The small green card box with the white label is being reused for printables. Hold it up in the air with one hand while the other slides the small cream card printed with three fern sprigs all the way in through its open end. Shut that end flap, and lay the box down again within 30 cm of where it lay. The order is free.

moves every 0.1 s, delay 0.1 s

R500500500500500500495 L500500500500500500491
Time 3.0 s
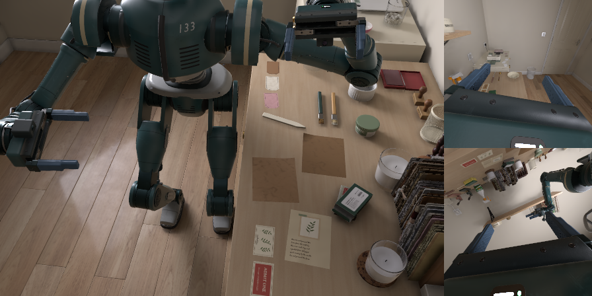C546 R428637394600508504497483598110e367675453 L544591397479508403404516522110e595647470

R505504500504500498500 L501508496505500501500
R512511500510501494494 L503520489512501504485
R517517500514501491500 L504530483516502505500
R519518500516501491494 L503534482518503504486
R520519500517502491500 L502538482519504503500
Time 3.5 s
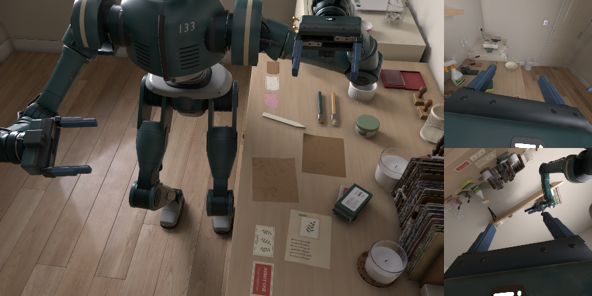C546 R434643394600496503496466594094e371681457 L545602391475527407404505527081e596645471

R521520500517502492494 L500542483518506502484
R521521500517501492500 L498547483517508501500
R521521500517501492494 L497551483517510499483
R522522501517502493500 L495554484515511496500
R523523501517502494493 L494555485512513494485
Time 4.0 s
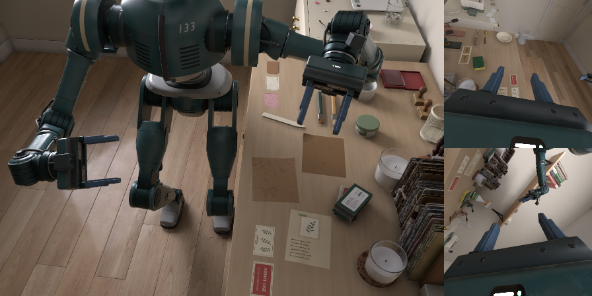C546 R444653394598482498491442581082e376689462 L544624383464552423408496540053e596645472

R522523501516501495500 L494552487510513493500
R521522501514501496500 L493545490508512492500
R519521501514502497493 L494541492506511491491e502481498
R521523501515502497500 L494544492505511490500e497502489
R525527501517502497492 L493548492505512489491
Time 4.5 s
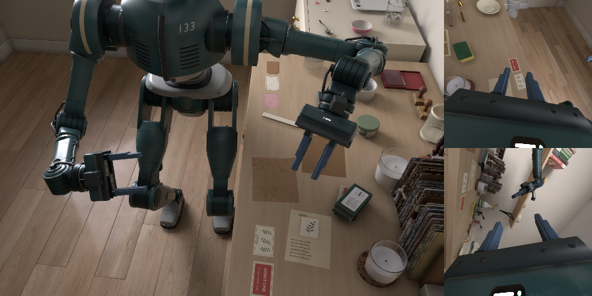C546 R456665394596476489488422562068e383696469 L541650377458569441419501559033e597639472

R529531502518503497500 L491550492504513487500
R529532503518504498491 L491548493503513485492
R530533504518504500500 L491546494503513485500
R532536504518505501491e515510515 L492546495503512485493
R533537504517506502500e516510516 L492545495502511484500
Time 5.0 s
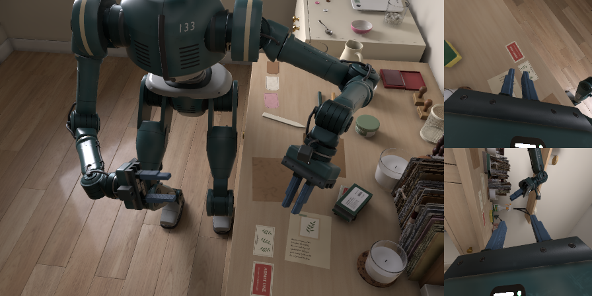C546 R471681395594478475487407534047e390702477 L536676373465582455438515577012e591652462

R533538505517507503490 L492542495501510483500
R533538506516508504500 L493538496500509484500
R534539507515509505492 L494535497500508486500
R530535506512509506500 L496522498500505491500
R524529505510508505500 L498508499500502496503
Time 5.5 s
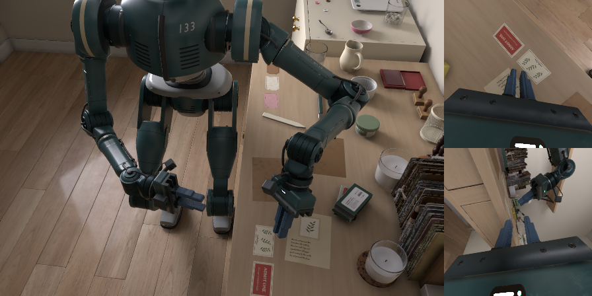C546 R491703398590495456497400505026e399706484 L532697371482590461459529586009e584661454

R514517503506505503500 L500500500500500499503
L500499500500500500495
hold
L500500500
hold
hold
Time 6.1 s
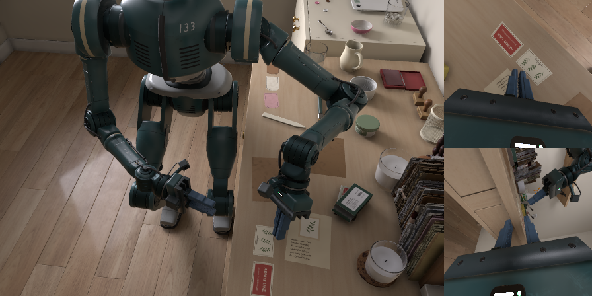C546 R494707399588500452500400500026e400706484 L532697371483590461459529586004e583661453

R501500498 L496509500
R502500497 L492518499
R502500496500499500500 L491522499
R502500495 L493519500
R502500495500499500500 L496515500
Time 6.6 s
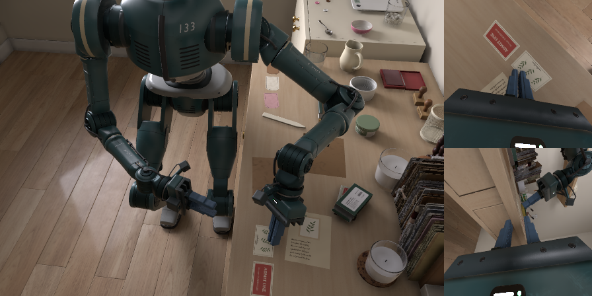C546 R495707397588500453500400500026e401706483 L529705371483591461459529586004e581665453

R502501496 L497512501
R501500496 L489506503
R502500495500499500500 L479505507
R502501495 L471506509501500501500
R502501496 L470506510
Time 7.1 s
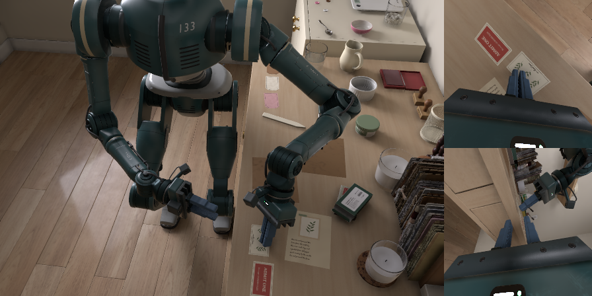C546 R496707395589500454500400500026e402705481 L524707373483590460459530586003e580667453

L469506510
R500500499 L469506510
L470506509
L472506509
L481506506
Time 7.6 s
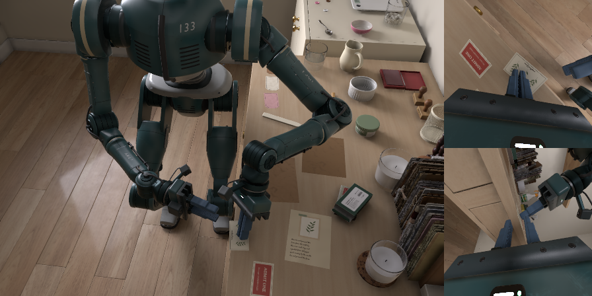C546 R496707395589500454500400500026e403705480 L510706377483590460459530586003e574671449

hold
L495506501
hold
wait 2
R504499494
R508498489
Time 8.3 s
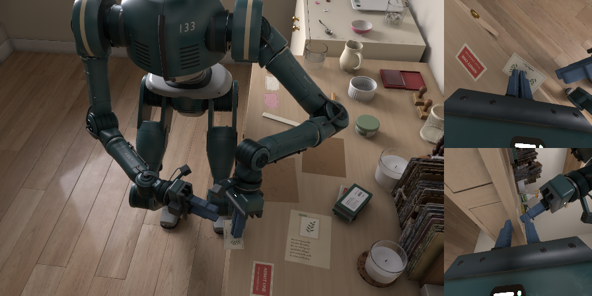C546 R496707395589500454500400500026e403705480 L507706378484590460459530586003e572672447

R511498488
R511499491
R511499493
R510500494500500500475 L496505501
R507501496 L498502501
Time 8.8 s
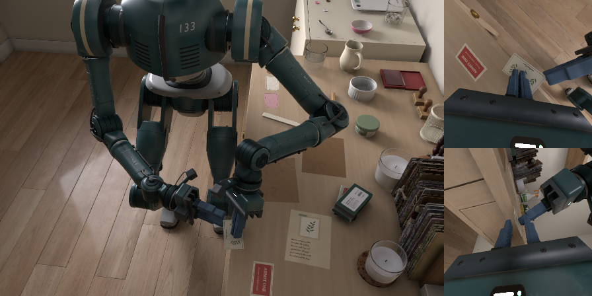C546 R501706390589500454500400500026e408704475 L507706378484590460459530586003e572672447

L499499501
L500498501
L501499500
hold
L501498500500500500507
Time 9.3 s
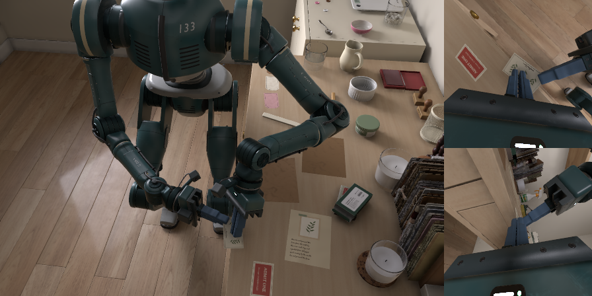C546 R503707389589500454500400500000e410703474 L507706378483590461459529586004e573672447

L505485500
R498498501500500500500 L512471501500500500516
R493494504 L525467506501497502500
R487489507 L537473513503495504514
R482486509e478501505 L546482518504493506500
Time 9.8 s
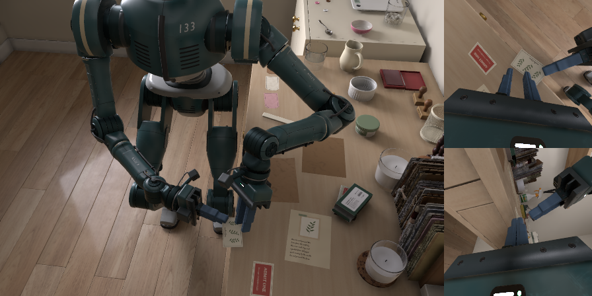C546 R501705390589500454500400500000e405703474 L515695380482591462456527585027e580664451

R482487509 L549489521505492507513
R489492506 L550493523505492507500
R496497503 L549494523505492507513
L544494520505493506500
R500500500 L539494518504494505500e509416529
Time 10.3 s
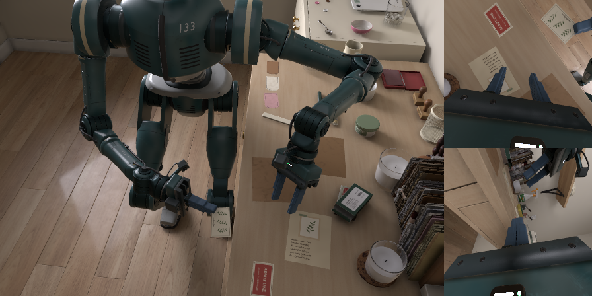C546 R495700393589500454500400500000e399703476 L539690390476591466443515580053e595645470

L540495517504494505510
L547494519504492506500
L552495517504492506510
L554499512503494505500
L550505506502497503504
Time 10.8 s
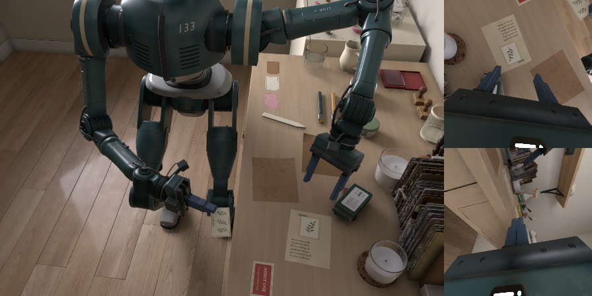C546 R495700393589500454500400500000e399703476 L562687399472591469432503573074e596609484

L542508501
L529507498
L514504499
hold
L500500500
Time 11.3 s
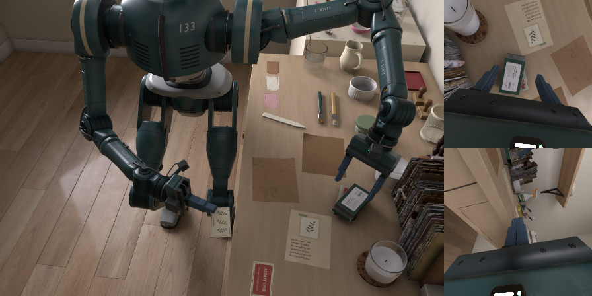C546 R495700393589500454500400500000e399703476 L581690400470591470430500571078e596611486

hold
R500497499502500497500 L502504500
R499492499507501492500 L506513501500499500500
R499488499511502487500 L508519501500499501497
R499486498513503485500 L506521500
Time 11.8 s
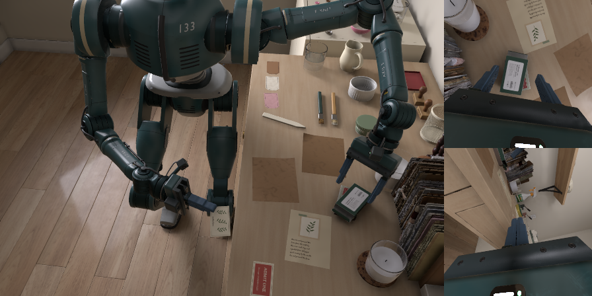C546 R495698393588496453492401493000e400704477 L583693400470591470429500571078e597612485

R499486498513503485500 L504519500500500500496
R499486498513503485500 L502517500
R499486498513502485500 L501512500500499499475
R499486498513501485500 L500507500
R499486498513500486500 L499502500500500500500
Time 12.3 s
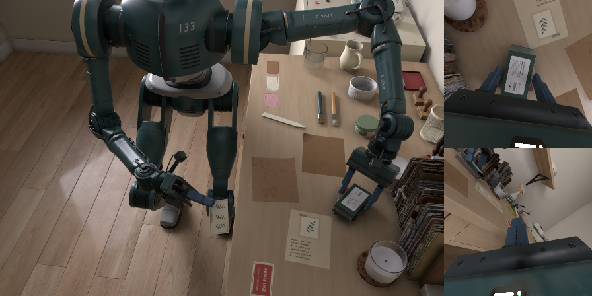C546 R494690391583483447462413469000e405706482 L584702400471591470429500570055e597616483

R499485498514500486500
R499485498514500486500
R498486498514500486500
R499486499514499487500 L499493500500500500494
R499486499515498487500 L497479501
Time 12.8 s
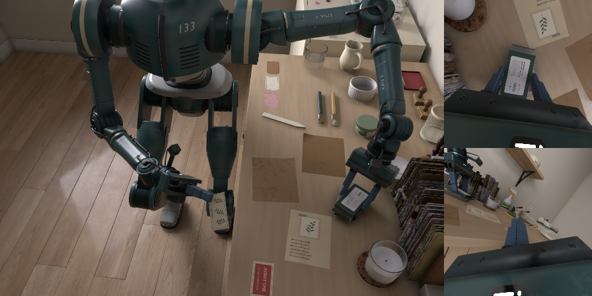C546 R494682390578477442443436449000e405705481 L584701400470591470429500571053e597616483

R499486498515498487500 L489467501498501502500
R499486498515498487500 L473464500496503505500
R499486498515497488500 L460467500493505509500
R498486498515497488500 L451472500491506511500
R499486499516497488500 L448476500491506512500
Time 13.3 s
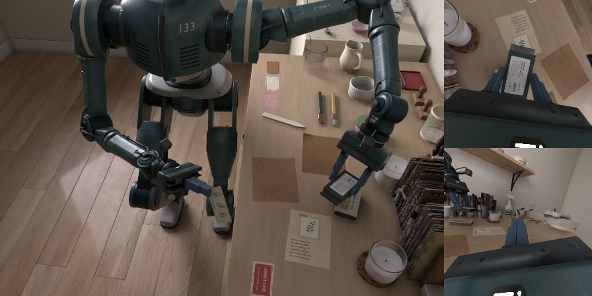C546 R493675389575475438434467433000e398702473 L569684400459584464434499575053e596609490

R500486499516497489500 L447478500491506512500
R499486498516496490500 L447481500491506512500
R499486498516496490500e481480474 L446484501491506511500
R499486498517496490500e483479475 L445488501492506510500
R499486499517496491500e486480477 L445492501493505509500
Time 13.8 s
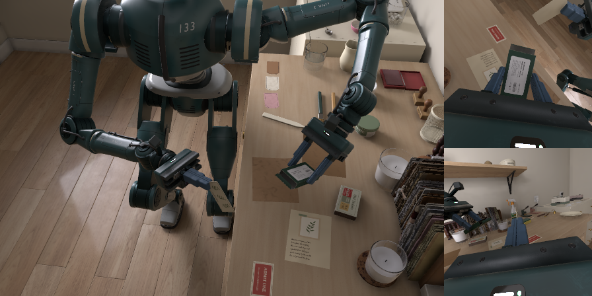C546 R493668389574478437435499424000e390695463 L543675401441569458441499581053e596610492

R500487499518496492500 L448495501494504508500
R500487498518496492500 L456498501495503506500
R500486498517496492500 L469499501496502504500
R500486499518496493500 L485499500
R500486500518496494500 L497499500499501501500
